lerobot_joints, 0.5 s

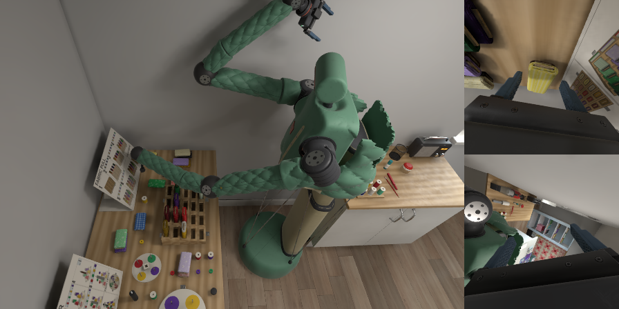R joints 95 -5 3 133 11 75 54, 113 -292 965, -82 -22 -52, -30 -60 74, 110. L joints 52 -3 -42 40 58 -73 110, 963 -127 56, -2 -50 -87, 100 -4 0, 76. Torso joints 902. Base. Camera 485 950 1462, -3 -65 -76, -99 -7 10
{"right_j1.pos": 94.6, "right_j2.pos": -4.6, "right_j3.pos": 2.6, "right_j4.pos": 132.8, "right_j5.pos": 10.5, "right_j6.pos": 75.0, "right_j7.pos": 53.6, "right_grip.pos": 100, "left_j1.pos": 51.7, "left_j2.pos": -2.8, "left_j3.pos": -41.6, "left_j4.pos": 40.2, "left_j5.pos": 57.9, "left_j6.pos": -73.2, "left_j7.pos": 110.0, "left_grip.pos": 69, "t1.pos": 901.5, "forward.pos": 0.0, "left.pos": 0.0, "turn_left.pos": 0.0}

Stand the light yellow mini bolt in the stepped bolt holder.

{"right_j1.pos": 94.6, "right_j2.pos": -4.6, "right_j3.pos": 2.6, "right_j4.pos": 132.8, "right_j5.pos": 10.5, "right_j6.pos": 74.9, "right_j7.pos": 53.5, "right_grip.pos": 100, "left_j1.pos": 51.6, "left_j2.pos": -3.4, "left_j3.pos": -41.4, "left_j4.pos": 38.0, "left_j5.pos": 57.7, "left_j6.pos": -71.5, "left_j7.pos": 108.5, "left_grip.pos": 33, "t1.pos": 901.5, "forward.pos": 0.0, "left.pos": 0.0, "turn_left.pos": 0.0}
